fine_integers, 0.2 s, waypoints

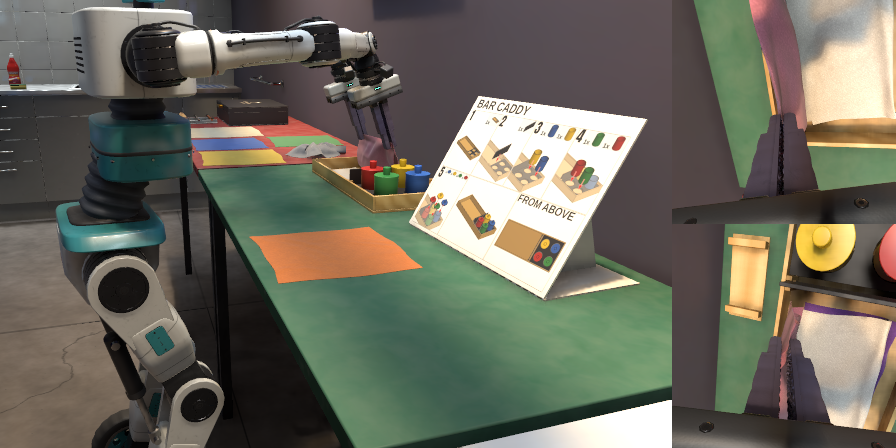R 662 -52 119, 32 -4 -95, -94 14 -33, 7. L 686 133 115, 32 -5 -95, -94 14 -32, 2. Base. Camera -180 -1364 361, 44 85 -29, 89 -46 1
66184,-5207,11869,-18957,21900,-3618,705,68608,13325,11544,-19017,22009,-3724,193,0,0,0

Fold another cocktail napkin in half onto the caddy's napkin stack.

65178,-4998,11070,-18958,21923,-3598,753,67600,13537,10743,-19038,22013,-3756,12,-1,3,1
